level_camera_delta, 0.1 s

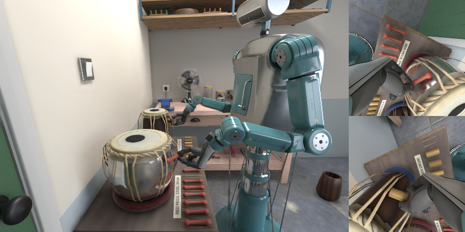R -24 343 1080, -91 16 -39, 13 98 12, 8, tips 16 31 123, 15 65 125, 7 44 63. L 15 327 581, -89 14 44, -10 -99 11, 1, tips 15 -34 124, 16 -55 125, 6 -45 63. Base. Camera 526, -1 27 96, 100 3 0

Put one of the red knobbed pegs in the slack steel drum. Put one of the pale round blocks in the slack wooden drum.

R498500497500507500492t500505499i501494498m500500500 L501499504501499500499t503484495i502515494m500500500
